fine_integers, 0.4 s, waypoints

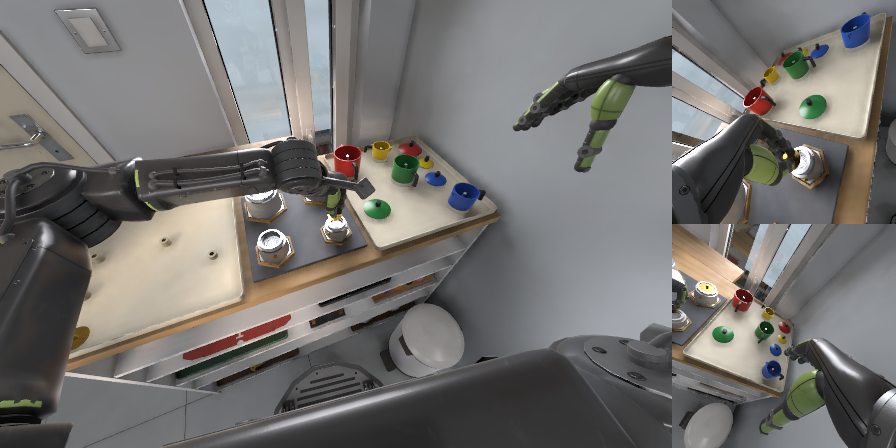R 343 -411 312, 0 0 -100, 100 0 0, 96, tips 15 -12 123, 21 106 124, 4 106 125, -13 107 122, -28 104 102. L 457 -91 105, 0 -2 -100, -84 55 -1, 1, tips 15 -37 124, 24 -52 126, 6 -54 125, -10 -43 56, -22 -42 51. Base. Camera 97 -19 500, 62 -13 -77, -20 -98 0
34308,-41119,31189,-22194,-22192,-6,9600,1493,-1203,12306,2112,10564,12424,394,10632,12533,-1255,10668,12163,-2816,10435,10223,45667,-9091,10546,14928,-27585,278,82,1545,-3748,12362,2368,-5237,12559,634,-5423,12484,-1009,-4264,5578,-2188,-4189,5062,0,0,0

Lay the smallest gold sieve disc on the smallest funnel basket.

34302,-41084,31206,-22205,-22213,-4,9600,1492,-1200,12307,2112,10562,12425,393,10631,12533,-1256,10666,12164,-2816,10434,10224,45669,-9287,9365,14947,-27600,346,0,1640,-4474,12140,2242,-4789,12340,611,-5039,12294,-1059,-4217,5638,-2149,-4189,5058,-21,11,-11
